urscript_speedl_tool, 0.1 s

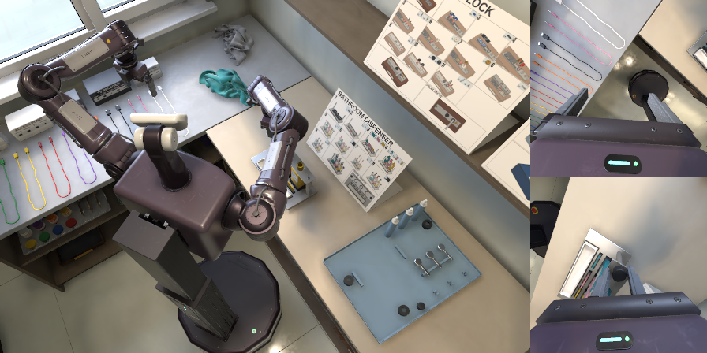R -50 1259 980, 0 100 0, 35 0 94, 31. L -525 1011 1008, 0 100 0, 90 0 -44, 110. Base. Camera 2190, -5 86 52, 100 6 0

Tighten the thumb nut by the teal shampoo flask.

speedl(in_tool([0.009, 0.000, -0.004, 0.00, 0.00, -1.97]), a=5) # right
rq_move(183) # right
speedl(in_tool([0.000, 0.000, 0.000, 0.00, 0.00, 0.00]), a=5) # left
rq_move(0) # left
set_base([0.000, 0.000, 0.00])
